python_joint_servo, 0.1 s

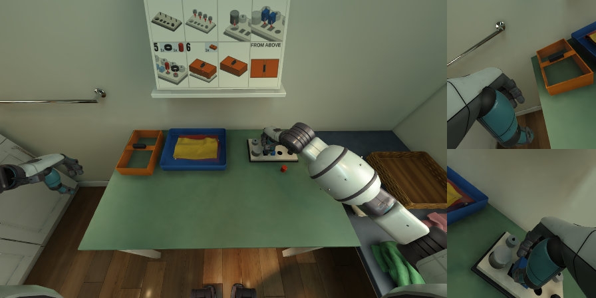R joints 40 45 -35 116 24 -68 38, 663 -215 72, 8 1 -100, 99 13 8, 25, tips 21 36 154, 30 82 154, 6 81 155. L joints 38 111 -58 130 30 -32 85, 440 548 161, -1 0 -100, -97 -26 1, 56, tips 22 -19 154, 30 -96 155, 6 -96 155. Torso joints 509. Base. Head 0 52. Camera 171 0 692, 61 0 -79, 0 -100 0
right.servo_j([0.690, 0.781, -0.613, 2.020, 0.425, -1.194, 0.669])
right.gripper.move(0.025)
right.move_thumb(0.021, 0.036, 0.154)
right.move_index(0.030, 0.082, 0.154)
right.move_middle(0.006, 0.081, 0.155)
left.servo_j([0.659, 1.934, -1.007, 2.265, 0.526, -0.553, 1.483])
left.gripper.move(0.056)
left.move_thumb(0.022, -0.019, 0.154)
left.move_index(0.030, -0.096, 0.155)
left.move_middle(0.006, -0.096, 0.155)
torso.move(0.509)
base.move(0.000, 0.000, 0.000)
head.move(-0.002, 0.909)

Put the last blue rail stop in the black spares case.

right.servo_j([0.686, 0.783, -0.627, 2.009, 0.417, -1.176, 0.677])
right.gripper.move(0.011)
right.move_thumb(0.021, 0.043, 0.152)
right.move_index(0.030, 0.078, 0.153)
right.move_middle(0.006, 0.078, 0.154)
left.servo_j([0.658, 1.932, -1.008, 2.264, 0.525, -0.553, 1.482])
left.move_middle(0.006, -0.095, 0.154)
